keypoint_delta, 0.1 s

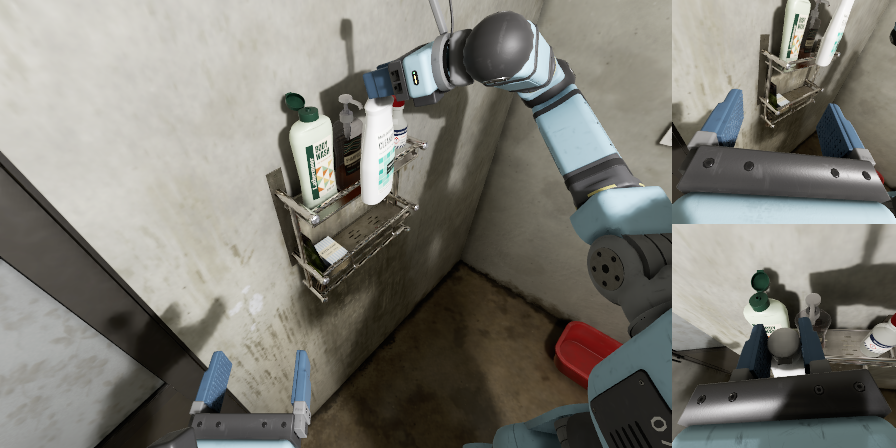R 58 178 512, -76 34 55, 59 1 81, 33. L -110 342 131, 2 0 100, 100 0 -2, 82. Camera 1867, -5 69 72, 100 8 0

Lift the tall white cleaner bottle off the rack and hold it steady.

R480512467509500506467499456 L501500499499499501499499501
